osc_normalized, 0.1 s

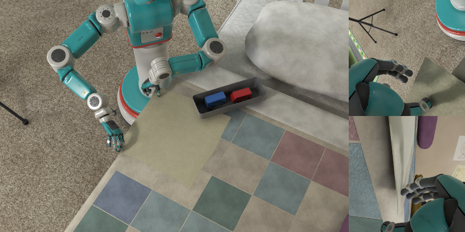R 509 -232 5, 58 -29 -76, 69 68 27, 38, tips 10 6 82, 14 51 83, 3 56 83, -8 56 80, -18 57 72. L 336 -55 5, 31 7 -95, 68 68 27, 34, tips 15 -12 82, 15 -56 83, 4 -55 82, -6 -26 44, -14 -26 39. Camera 1257 -160 1308, -52 10 -85, 26 97 -5

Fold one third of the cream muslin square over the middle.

[0.010, 0.013, -0.002, 0.078, -0.061, 0.000, -0.18, 0.000, 0.000, 0.000, 0.000, 0.000, 0.000, 0.000, 0.000, 0.000, 0.000, 0.000, 0.000, 0.000, 0.000, 0.000, 0.007, 0.003, -0.006, 0.077, -0.072, 0.001, -0.20, -0.016, 0.023, 0.000, 0.000, 0.000, 0.000, 0.000, 0.000, 0.000, 0.000, 0.000, 0.000, 0.000, 0.000, 0.000]
